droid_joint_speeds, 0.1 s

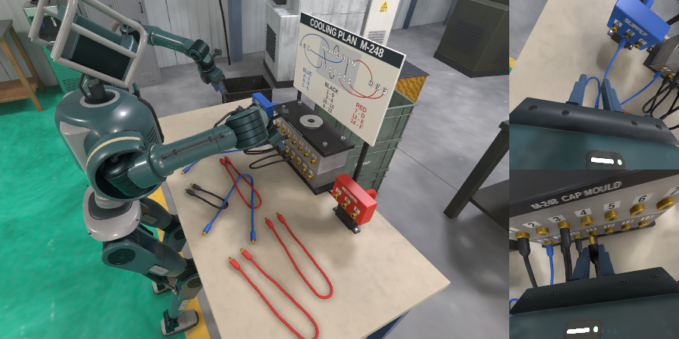R joints 111 19 -123 94 -108 55 84, 585 -71 143, 57 1 -82, 2 -100 1, 16. L joints 134 57 -125 117 -92 77 75, 469 290 238, 38 15 -91, 34 -94 -2, 28. Torso joints 411. Base. Camera 107 -826 808, 32 67 -67, 90 -43 1

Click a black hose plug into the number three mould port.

[-0.07, -0.05, 0.01, -0.17, 0.03, -0.04, -0.11, 1.00, 0.00, 0.00, 0.00, 0.00, 0.00, 0.00, 0.00, 0.74, 0.000, 0.000, 0.000, 0.00]
